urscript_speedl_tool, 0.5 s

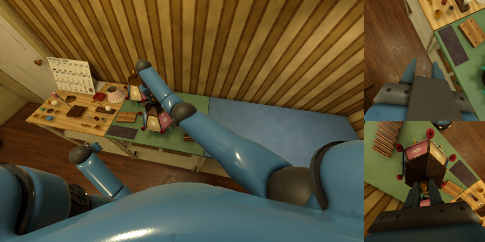R -182 573 523, 0 100 0, -78 0 -63, 25. L -504 684 235, -40 84 38, 73 4 69, 41. Base. Camera 884, 0 84 54, 100 0 0

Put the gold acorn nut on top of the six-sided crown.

speedl(in_tool([0.001, 0.001, 0.010, 0.00, 0.00, 0.00]), a=5) # right
rq_move(213) # right
speedl(in_tool([0.000, 0.000, 0.000, 0.00, 0.00, 0.00]), a=5) # left
rq_move(143) # left
set_base([0.000, 0.000, 0.000])
